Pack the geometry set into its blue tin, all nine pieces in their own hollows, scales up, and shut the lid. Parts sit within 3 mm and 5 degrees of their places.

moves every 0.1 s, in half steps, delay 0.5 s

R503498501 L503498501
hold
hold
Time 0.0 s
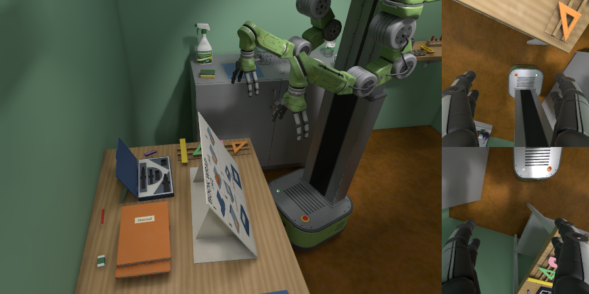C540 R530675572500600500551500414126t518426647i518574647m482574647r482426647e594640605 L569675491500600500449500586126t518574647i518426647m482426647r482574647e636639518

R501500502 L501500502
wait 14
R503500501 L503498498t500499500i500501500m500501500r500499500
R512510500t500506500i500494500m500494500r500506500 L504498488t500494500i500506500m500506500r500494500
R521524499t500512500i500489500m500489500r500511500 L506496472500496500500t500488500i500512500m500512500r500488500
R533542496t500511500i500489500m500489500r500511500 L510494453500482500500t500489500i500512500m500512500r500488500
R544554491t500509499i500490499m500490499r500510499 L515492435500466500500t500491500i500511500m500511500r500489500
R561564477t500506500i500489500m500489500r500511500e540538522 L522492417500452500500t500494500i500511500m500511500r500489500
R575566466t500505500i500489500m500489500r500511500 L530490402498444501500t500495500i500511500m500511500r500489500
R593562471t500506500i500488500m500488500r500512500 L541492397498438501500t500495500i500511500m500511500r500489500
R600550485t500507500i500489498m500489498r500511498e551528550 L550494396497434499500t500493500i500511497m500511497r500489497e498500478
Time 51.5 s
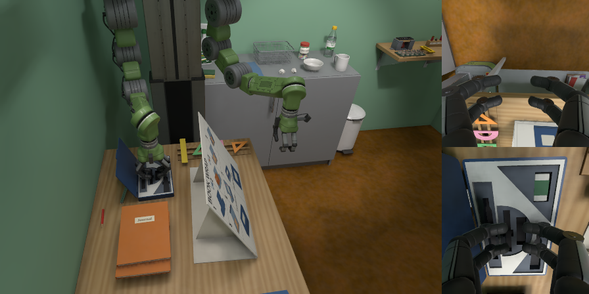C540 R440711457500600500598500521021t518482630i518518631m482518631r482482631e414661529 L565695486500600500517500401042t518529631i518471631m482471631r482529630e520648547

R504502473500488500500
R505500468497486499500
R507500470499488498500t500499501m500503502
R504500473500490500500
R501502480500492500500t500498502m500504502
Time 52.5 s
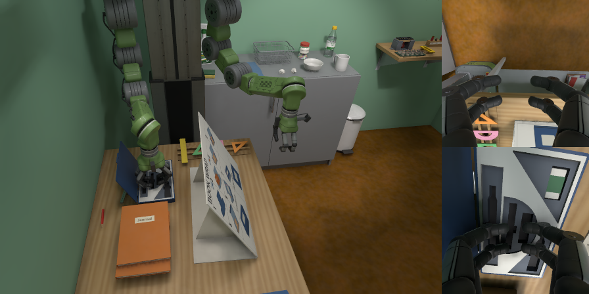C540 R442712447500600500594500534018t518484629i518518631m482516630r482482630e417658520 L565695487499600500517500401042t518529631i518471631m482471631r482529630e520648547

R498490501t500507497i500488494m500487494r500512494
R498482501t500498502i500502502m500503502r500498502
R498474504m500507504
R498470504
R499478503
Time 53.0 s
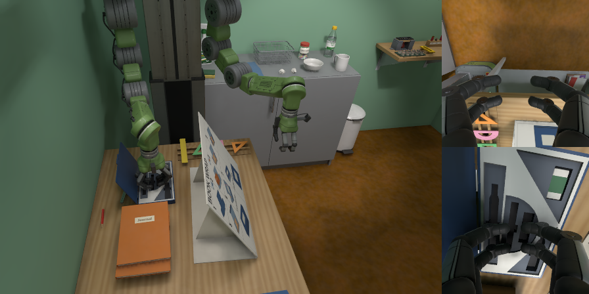C540 R442712446500600500593500536011t518486629i518513629m482513629r482487628e417657519 L565695486500600500517500401042t518529631i518471631m482471631r482529630e520648547

hold
Ri500501500
hold
hold
hold
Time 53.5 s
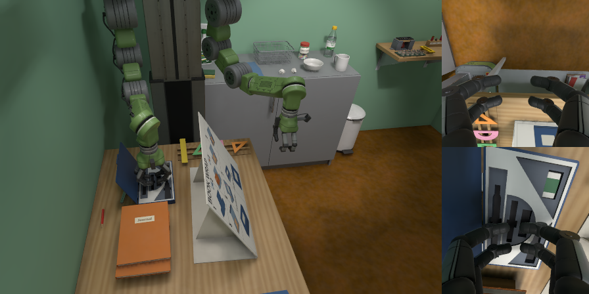C540 R442706446500600500593500536015t518484631i518515630m482515631r482485630e417656518 L565694487499600500517500401042t518529631i518471631m482471631r482529630e520648547

hold
R501494513t500498500i500503500m500503500r500497500
R505490526497502499500
R511490547494506499500i500502500m500502500
R514494567494508499500
R511498591492510498500
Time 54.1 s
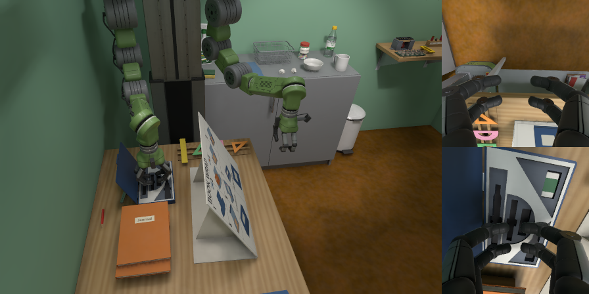C540 R442706446500600500593500536016t518484631i518515631m482515631r482485630e417656518 L565695487499600500517500401042t518529631i518471631m482471631r482529630e520648547

R496500605491512497500
R469500603491514497500
R444502591493514497500
R438508573493512497500
R446516554494508499500
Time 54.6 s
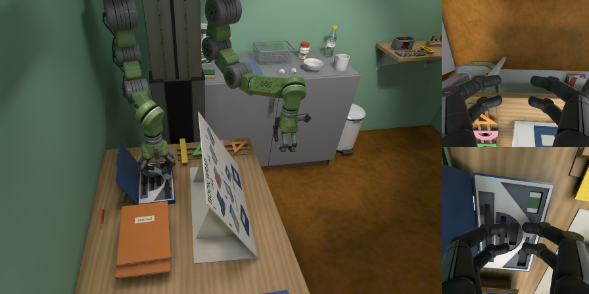C540 R445704460501600495595501531020t518482631i518518631m482518631r482482630e414660532 L565695486499600500517500401042t518529631i518471631m482471631r482529630e520648547

R469526529497506499500
R490530511
R498520501500502500500
hold
hold
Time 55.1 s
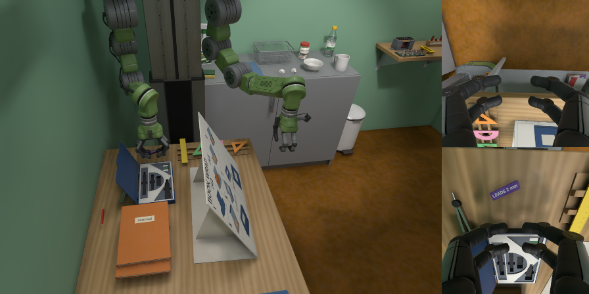C540 R434706481503599487598500520020t518482631i518518631m482518631r482482630e403664558 L565694487499600500517500401042t518529631i518471631m482471631r482529630e520648547

hold
R499508503
R500516500
R500520496
R499520491
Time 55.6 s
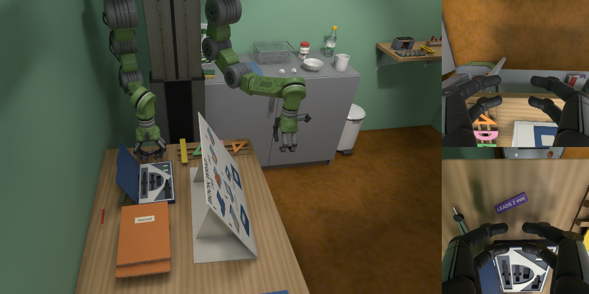C540 R432710482503599487598500518020t518482631i518518631m482518631r482482630e402665560 L565695486499600500517500401042t518529631i518471631m482471631r482529630e520648547

R499514484500496500500
R499504479498490501500
R498498478498490501500
R497498481500492500500
R497500485500494500500
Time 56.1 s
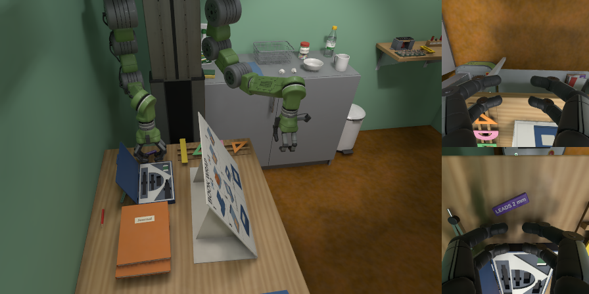C540 R432714481502599487598500518020t518482631i518518631m482518631r482482630e402666560 L565695487500600500517500401042t518529631i518471631m482471631r482529630e520648547

R500500488r500499501
R500500496500496500500
hold
hold
hold
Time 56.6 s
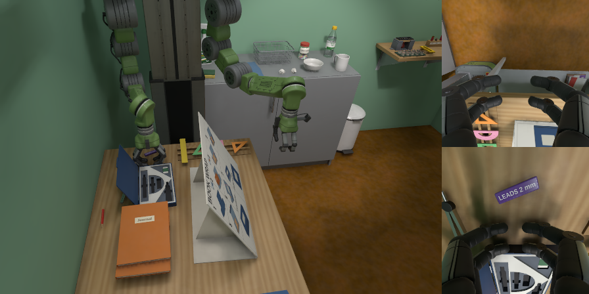C540 R432714476503599487597501525020t518482631i518518631m482518631r482482630e404666556 L565695487500600500517500401042t518529631i518471631m482471631r482529630e520648547

R494492509502502499500t500497500i500503500m500503500r500496500
R488484518503502501500
R476474525506502501500r500497500
R463468524508504502500r500499500
R445468514511506502500r500501500
R430472502511506502500
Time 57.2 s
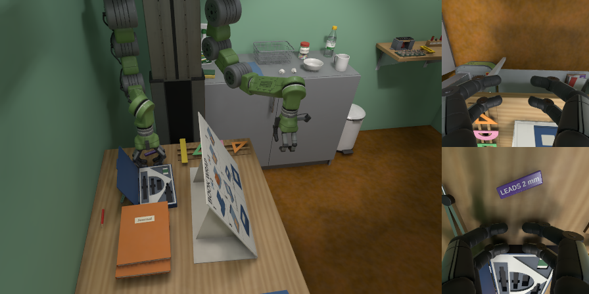C540 R432714476503599487597500526021t518481631i518518631m482518631r482481631e404666556 L565695487499600500517500401042t518529631i518471631m482471631r482529630e520648547

R429482493511504502500
R439492490509504503500
R452498488507504503500
R464500492506502501500
R480500499
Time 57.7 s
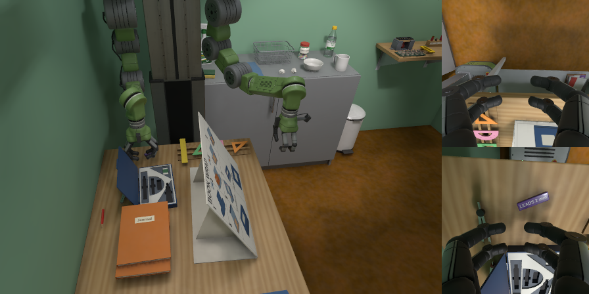C540 R420706480502600494597500523026t518479631i518521631m482521631r482479631e404663557 L565694487499600500517500401042t518529631i518471631m482471631r482529630e520648547

R494500502501500502500
hold
hold
R498510501
R499524498
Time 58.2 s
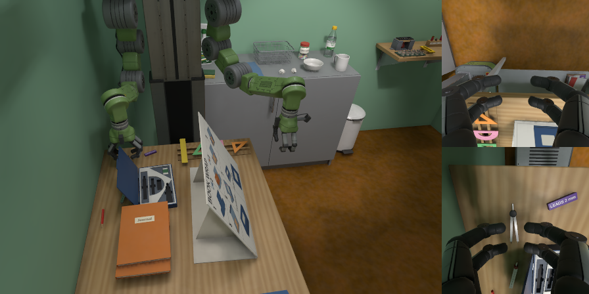C540 R409706478501600500598499520026t518479631i518521631m482521631r482479631e405661553 L565695486500600500517500401042t518529631i518471631m482471631r482529630e520648547

R499532498500498500500
R497532499
R498528501
R499520503
R499510503
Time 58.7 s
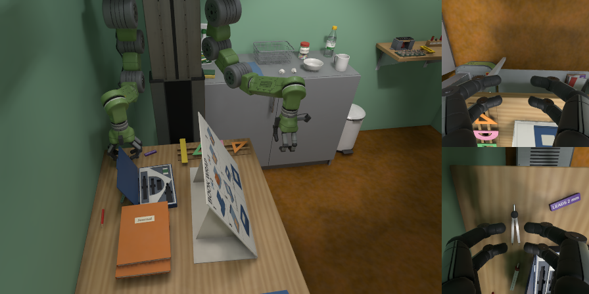C540 R409708478500600500598500520026t518479631i518521631m482521631r482479631e405662553 L565695487499600500517500401042t518529631i518471631m482471631r482529630e520648547

hold
hold
Rt500503500i500497500m500497500r500503500
Rt500505500i500495500m500495500r500505500
Rt500505500i500495500m500495500r500505500
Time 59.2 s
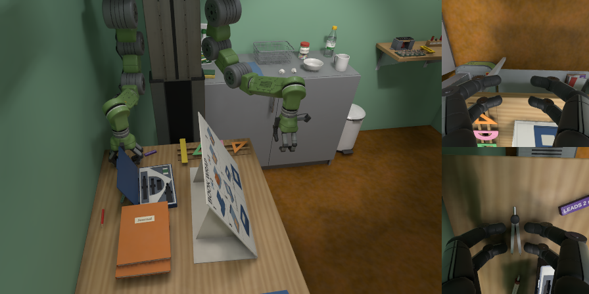C540 R409715478500600500598500521026t518479631i518521631m482521631r482479631e405664553 L565695486500600500517500401042t518529631i518471631m482471631r482529630e520648547

Rt500504500i500495500m500495500r500505500
Rt500503500i500495500m500495500r500505500
Rt500503500i500495500m500495500r500505500
Rt500503500i500495500m500499500r500501500
Rt500504500i500495500m500500499
Rt500504500i500498500
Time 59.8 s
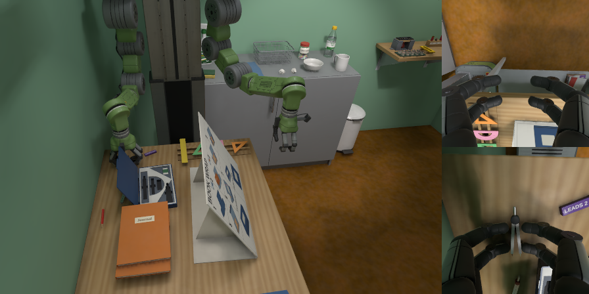C540 R409715478500600500598500521016t518484631i518516631m482516631r482484631e405664553 L565695486500600500517500401042t518529631i518471631m482471631r482529630e520648547

Rt500502499i500500499
Rt500501498i500495497m500495498r500505497
Rt500502497i500493496m500493497r500507496
hold
Rt500503498i500493496m500493497r500508496
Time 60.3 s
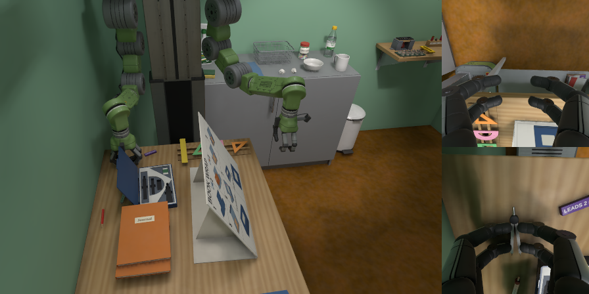C540 R409714478500600500598500521006t518488631i518511631m482514631r482486631e405664553 L565695487500600500517500401042t518529631i518471631m482471631r482529630e520648547

Rt500504498i500492496m500492496r500509496
Rt500505497i500491495m500491496
Ri500490495m500490495r500510495
R499498503t500506497i500489494m500489495r500511494
R500490504m500489494r500512494
R504480507i500489493
R520472520
R539470534
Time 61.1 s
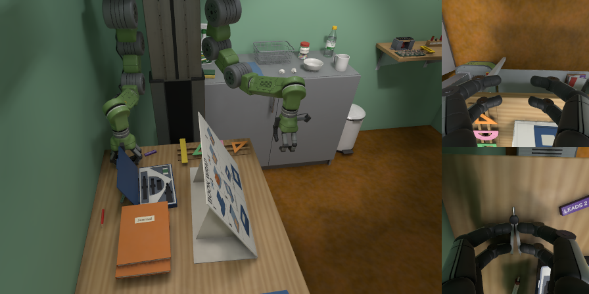C540 R409715478500600500598500521006t518488630i518510631m482514631r482486631e405664553 L565695487500600500517500401042t518529631i518471631m482471631r482529630e520648547

R566472536
R588476526
R604482499
R610488472
R606492446
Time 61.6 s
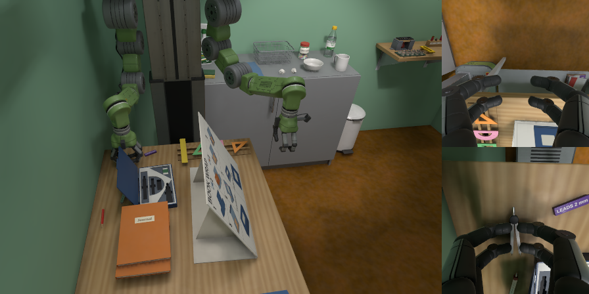C540 R412710480500600500598500521006t518488631i518510631m482514631r482486631e405663556 L565695486500600500517500401042t518529631i518471631m482471631r482529630e520648547

R595494427
R571496407
R548496390
R531496382498502497500
R525496384
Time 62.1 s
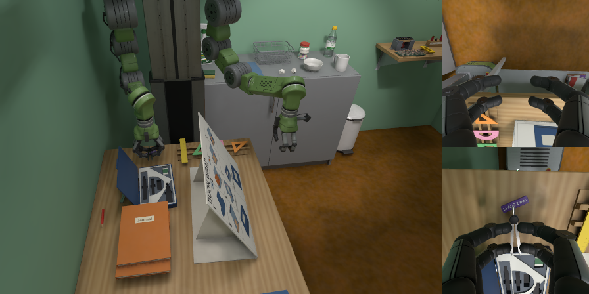C540 R437706481499600500598501521006t518488631i518510631m482514631r482486631e408663546 L565695487500600500517500401042t518529631i518471631m482471631r482529630e520648547

R521498396
R516500411497500499500
R510506434
R505510456
R501514480
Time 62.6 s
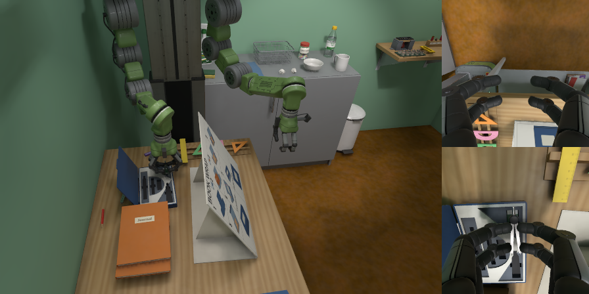C540 R452705454500600501598500520006t518488631i518510631m482514631r482486631e421657519 L565695486500600500517500401042t518529631i518471631m482471631r482529630e520648547

R498512494
hold
hold
R498500501
hold
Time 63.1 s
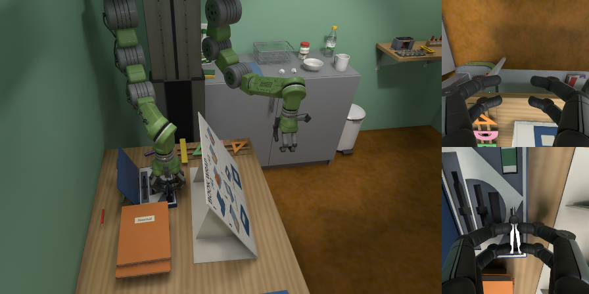C540 R456707436500600501598500520006t518488631i518510631m482514631r482486631e426651506 L565695486499600500517500401042t518529631i518471631m482471631r482529630e520648547

hold
R498502501
R496506500
R496508500
R497506502
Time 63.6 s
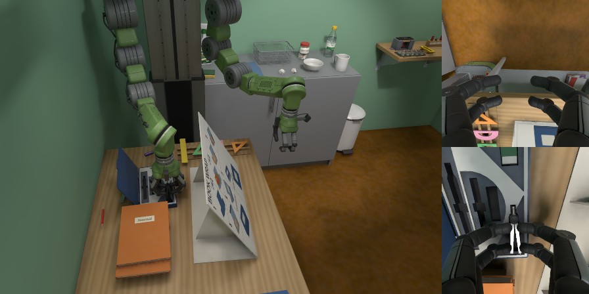C540 R456709435500600500598500520006t518488631i518510631m482514631r482486631e426652506 L565695487499600500517500401042t518529631i518471631m482471631r482529630e520648547

hold
R498500501
hold
hold
hold
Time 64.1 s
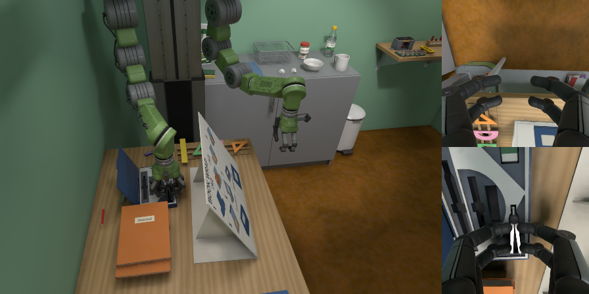C540 R456711435500600500598500520006t518488631i518510631m482514631r482486631e425652506 L565695487499600500517500401042t518529631i518471631m482471631r482529630e520648547

R498496504
hold
hold
R498500501500498500500
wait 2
Rt500504498i500491495m500491496r500509496
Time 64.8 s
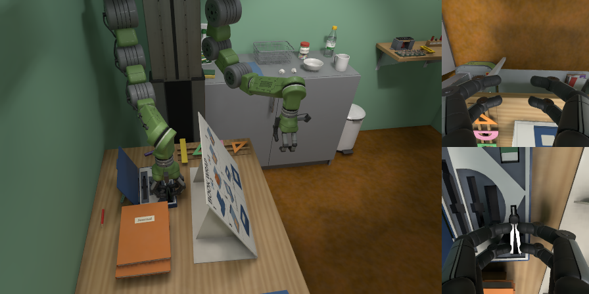C540 R456711435500600500598500520006t518488631i518510631m482514631r482486631e425652506 L565695486499600500517500401042t518529631i518471631m482471631r482529630e520648547

Rt500501499i500497498m500497498r500503498
Rt500499500i500501500m500501500r500499500
Ri500502500m500502500
Rt500498500i500503500m500503500r500498500
Rt500494500i500508500m500505500r500495500
Rt500495500m500503500r500497500
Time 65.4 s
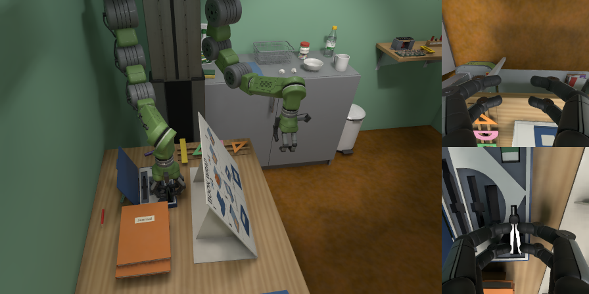C540 R456711435500600500598500521006t518488631i518510631m482514631r482486631e425652506 L565695486499600500517500401042t518529631i518471631m482471631r482529630e520648547

Ri500505500
hold
hold
hold
hold
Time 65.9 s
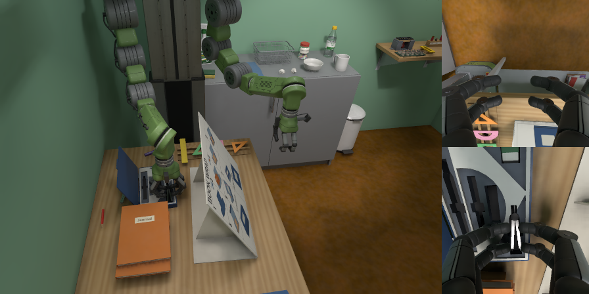C540 R456711435500600500598500521015t518484631i518515631m482517631r482483631e425652506 L565695487499600500517500401042t518529631i518471631m482471631r482529630e520648547

R495488508
R492478517500504500500t500499500i500501500m500501500r500499500
R483478537500516500500
R475486557500528500500
R466492577500546500500
R459494588500560500500
R456496595502566499500
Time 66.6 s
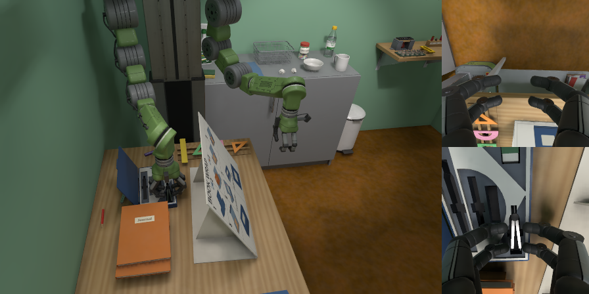C540 R456709436500600500598500521020t518482631i518518631m482518631r482482631e425653508 L565695486499600500517500401042t518529631i518471631m482471631r482529630e520648547

R456498598502568499500
R455498600503570501500
R455498600503570501500e464514588
R457498599501570502500e462510589
R459500595501566502500e463508586
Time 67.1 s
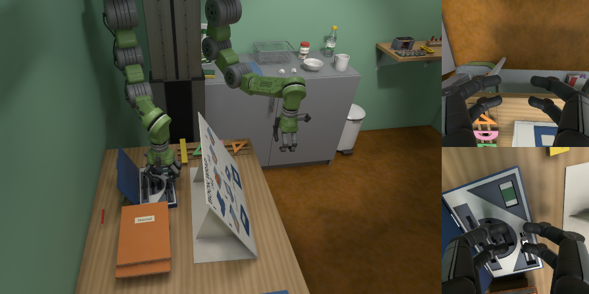C540 R448706454500600499599500483022t518481631i518519631m482519631r482481631e417661526 L565695487499600500517500401042t518529631i518471631m482471631r482529630e520648547

R463502586503548501500
R467502574503528501500
R474502560503514501500
R480502544
R489502524
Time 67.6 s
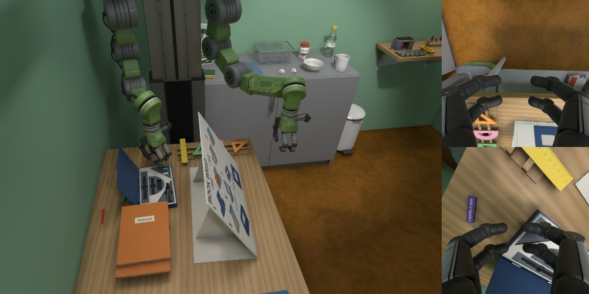C540 R437705479500600499570499429022t518481631i518519631m482519631r482481631e407666550 L565695487499600500517500401042t518529631i518471631m482471631r482529630e520648547

hold
hold
hold
R494510499
R491522497
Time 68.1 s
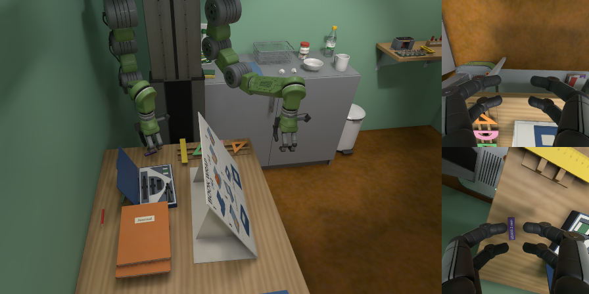C540 R430706495500600500555500417022t518481631i518519631m482519631r482481631e401666563 L565695487499600500517500401042t518529631i518471631m482471631r482529630e520648547

R491532497
R493534497
R496528500
R498520501
R499510503
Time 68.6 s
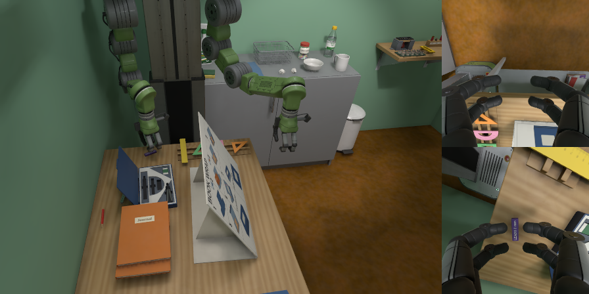C540 R430707495500600501556501417022t518481631i518519631m482519631r482481631e401667563 L565695486499600500517500401042t518529631i518471631m482471631r482529630e520648547

hold
hold
Rt500503500i500497500m500497500r500504500
Rt500505500i500494500m500495500r500506500
Rt500505500m500495500
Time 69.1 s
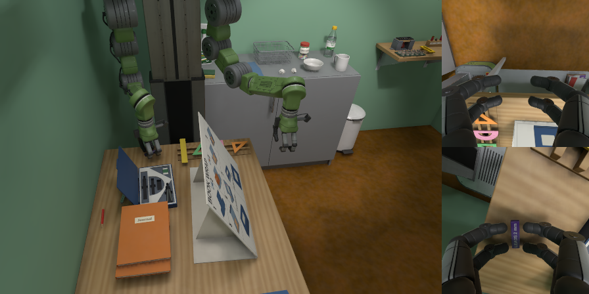C540 R429715494500600501555501417022t518481631i518519631m482519631r482481631e401668564 L565695486500600500517500401042t518529631i518471631m482471631r482529630e520648547

Rt500504500i500494500m500495500r500506500
Rt500503500i500494500m500495500r500506500
Rt500498500i500499499m500498500r500501499
R498500501t500500498i500496497m500496497r500504497
Rt500502497i500495496m500495496r500506495
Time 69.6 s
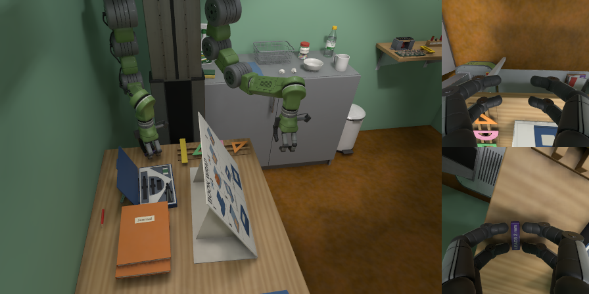C540 R429715494500600500556500417015t518485631i518516631m482516631r482485631e401668564 L565695487499600500517500401042t518529631i518471631m482471631r482529630e520648547

Rt500503498i500496498r500506497
Rr500506497
Ri500495498m500494497r500507496
Rt500503499r500508496
Rt500504498i500494497m500493496
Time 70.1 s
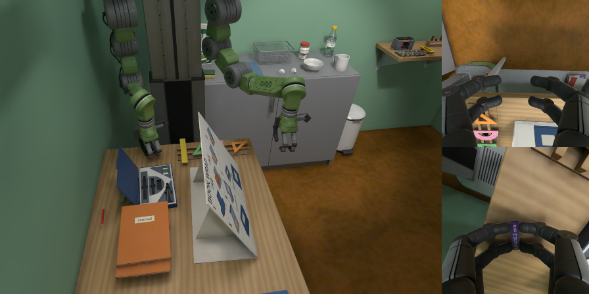C540 R429715494500600500556500417010t518486630i518511630m482513630r482488631e401668564 L565695487499600500517500401042t518529631i518471631m482471631r482529630e520648547

R498498501499498498500i500493497m500492496r500509495
R500490500499496498500t500505498i500492496m500491495r500510494
R502482496500492500500r500511494
R510476479498480501500i500491495
R519474459500468500500m500491495
R528474437500454500500
R535476418500442500500
R539478406500436500500
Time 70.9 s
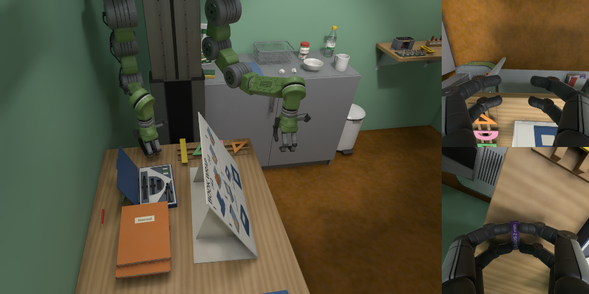C540 R429713494500600500558500419009t518487630i518512630m482512630r482488631e401668563 L565695487500600500517500401042t518529631i518471631m482471631r482529630e520648547

R538482400500432500500
R534490397499432498500
R530496400497434499500
R525498410497440499500
R521498425497450499500
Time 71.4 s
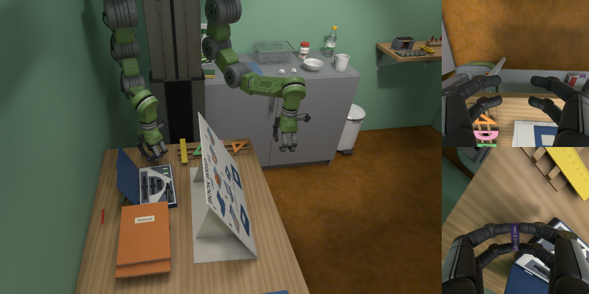C540 R437707476500600501587500451009t518487630i518512630m482512630r482488631e409665544 L565695486500600500517500401042t518529631i518471631m482471631r482529630e520648547

R513504446499462498500
R507510467499472498500
R502516484497482499500
R500514496497490499500
hold
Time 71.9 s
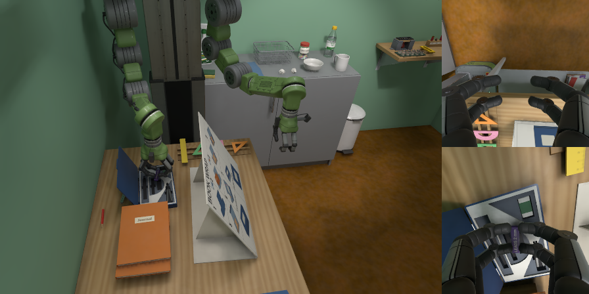C540 R445706451499600501600500505009t518487630i518512630m482512630r482488631e418658521 L565695486500600500517500401042t518529631i518471631m482471631r482529630e520648547

R498502504
hold
hold
R498504501
R497508502
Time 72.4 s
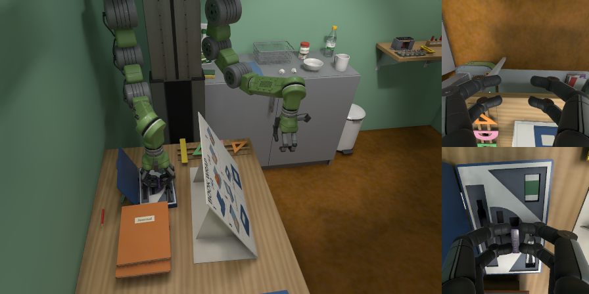C540 R446709446500600500598500521009t518487630i518512630m482512630r482488631e419657517 L565695487500600500517500401042t518529631i518471631m482471631r482529630e520648547

R497508502
R497508502
hold
Rt500503497
Rt500501499
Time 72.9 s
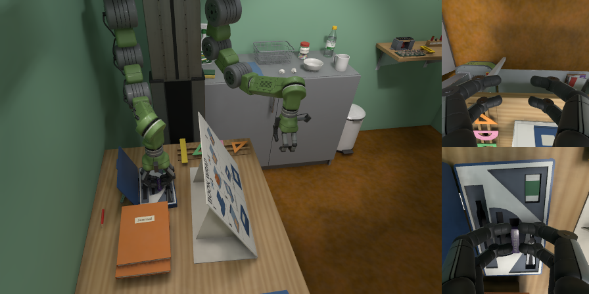C540 R446710446500600500598500521009t518487630i518512630m482512630r482488631e419658517 L565695487499600500517500401042t518529631i518471631m482471631r482529630e520648547

hold
R499500503
hold
hold
Rt500499500i500501501m500493497r500509495
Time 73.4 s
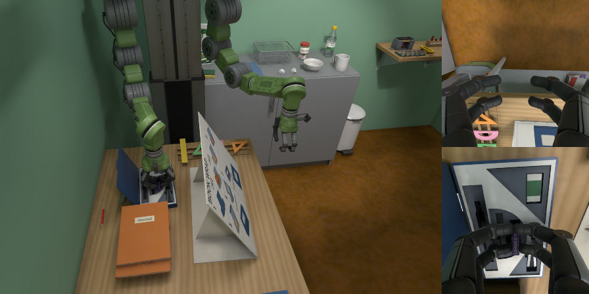C540 R446711446500600500598500520000t518491628i518504626m482512629r482487631e419658518 L565695487499600500517500401042t518529631i518471631m482471631r482529630e520648547

Rt500496502i500506503m500498500r500504498
hold
Rt500500501i500501500m500494497r500508495
Rt500504498i500494497m500490495r500511494
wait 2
R500498496500498500500i500498499
R500498493500496500500t500497502i500505503m500497499r500505498
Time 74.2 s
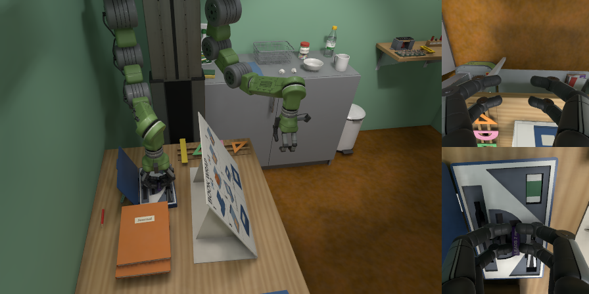C540 R446711446500600500598500520005t518488629i518509628m482512630r482488631e419658518 L565695486499600500517500401042t518529631i518471631m482471631r482529630e520648547

Rt500496502i500506503m500498499r500504498
R500500500500498500500
Rt500501499i500499499m500494497r500507496
Rt500504498i500493497m500490495r500511494
hold
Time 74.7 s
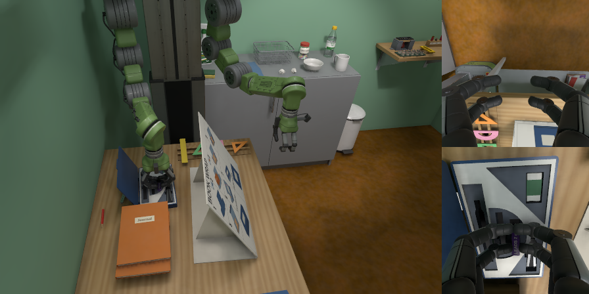C540 R446711445500600500598500522000t518490628i518505627m482512630r482488631e419658517 L565695487499600500517500401042t518529631i518471631m482471631r482529630e520648547

Ri500496498
Rt500501499
Rt500497501i500504502m500496498r500505497
Rt500496502i500506503m500498499r500504498
Rt500498501i500504501m500496498r500505497
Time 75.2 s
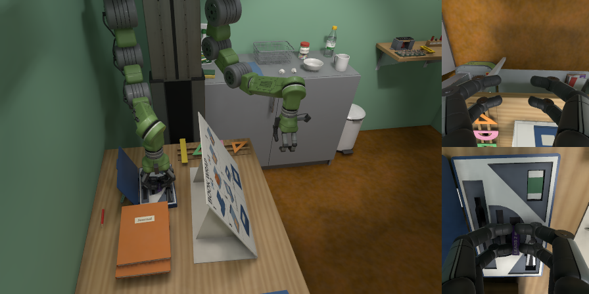C540 R446711445500600500597500523000t518490628i518504627m482512630r482488631e419658516 L565695486500600500517500401042t518529631i518471631m482471631r482529630e520648547

R499500498t500502499i500498498m500493496r500509495
R500500496t500504498i500494497m500491495r500511494
R500500496
hold
Ri500499500
Rt500497502i500505503m500498499r500504498
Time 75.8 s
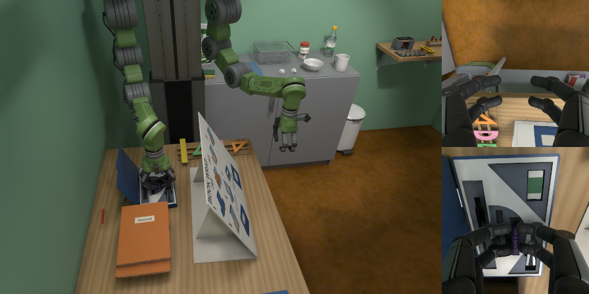C540 R446711445500600500597500523004t518488629i518508628m482512630r482487631e419658516 L565695487499600500517500401042t518529631i518471631m482471631r482529630e520648547

Rt500496502i500506503
Rt500497501i500504502m500497499r500505498
Rt500502499i500498498m500493497r500508496
Rt500505497i500494496m500491495r500511494
hold
Rt500502499
